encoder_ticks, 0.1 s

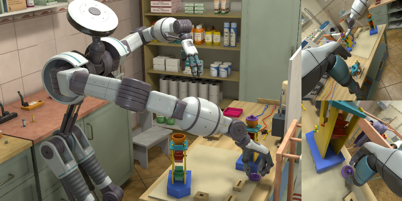R joints 121 28 -123 74 94 -27 17, 910 -95 897, 0 0 -100, 85 53 0, 38, tips 22 27 153, 30 87 154, 5 85 154. L joints 96 97 -53 132 110 -66 -7, 470 362 1195, 0 0 -100, -72 70 -1, 119, tips 22 14 152, 30 -130 154, 6 -130 154. Torso joints 472. Camera 1132 -1714 1784, -38 87 -33, 92 38 -4
3420,2368,652,2892,3120,1737,2237,38,22,27,153,30,87,154,5,85,154,3144,3154,1449,3550,3297,1296,1963,119,22,14,152,30,-130,154,6,-130,154,472

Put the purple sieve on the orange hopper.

3415,2368,651,2891,3115,1741,2239,30,22,32,153,30,83,154,5,80,154,3144,3154,1449,3550,3297,1296,1963,119,22,14,152,30,-130,154,6,-130,154,472
